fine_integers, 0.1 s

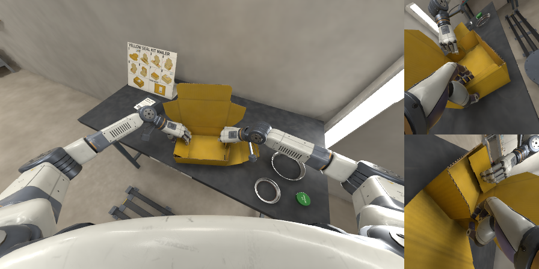R 522 -127 46, 46 -2 -89, 7 100 1, 0, tips 17 36 105, 20 51 106, 7 46 63, -10 43 56, -22 42 51. L 503 113 56, 2 -10 -99, 8 99 -10, 41, tips 16 -25 124, 21 -80 125, 4 -81 125, -13 -77 121, -28 -72 109. Base. Head 0 54. Camera 118 -2 646, 59 0 -80, 0 -100 0
52175,-12661,4626,983,26611,-32,0,1654,3638,10510,1956,5057,10647,669,4564,6271,-996,4339,5564,-2181,4175,5101,50260,11253,5625,1274,31155,-1580,4072,1569,-2498,12412,2117,-8005,12547,388,-8134,12541,-1264,-7704,12145,-2766,-7193,10923,0,0,0,15,9380

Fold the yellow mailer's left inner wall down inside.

52195,-12722,3414,957,26758,-164,0,2000,5628,9326,2339,3363,9411,663,4543,6364,-1008,4367,5539,-2143,4174,5105,50416,12626,3843,1249,31296,-2839,2572,1588,-2933,12342,2100,-7082,12509,404,-7429,12504,-1264,-7604,12145,-2758,-7234,10923,-1,3,0,33,9369
